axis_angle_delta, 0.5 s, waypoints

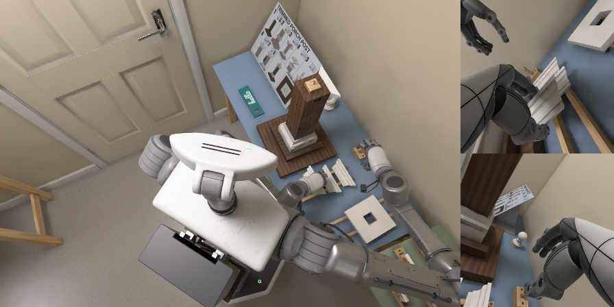R 543 -299 856, 30 22 -93, 76 54 37, 54, tips 13 16 134, 25 86 135, 7 86 136, -12 87 132. L 392 -188 732, 33 11 -94, -77 60 -21, 40, tips 14 -22 134, 25 -78 135, 7 -79 136, -11 -80 131. Base. Camera -39 -141 1997, 27 25 -93, 51 -86 -8

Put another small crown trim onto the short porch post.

right position: 0.0 0.1 0.0; rotation: -0.92 0.24 -0.30 0.1; gripper: 5.4; thumb: 0.0 0.0 0.0; index: 0.0 0.0 0.0; middle: 0.0 0.0 0.0; ring: 0.0 0.0 0.0
left position: 0.5 12.5 12.0; rotation: -0.67 0.00 -0.74 32.9; gripper: 2.5; thumb: 0.1 -2.1 -0.5; index: -0.1 1.1 -0.2; middle: 0.0 0.7 -0.1; ring: 0.0 0.3 -0.1
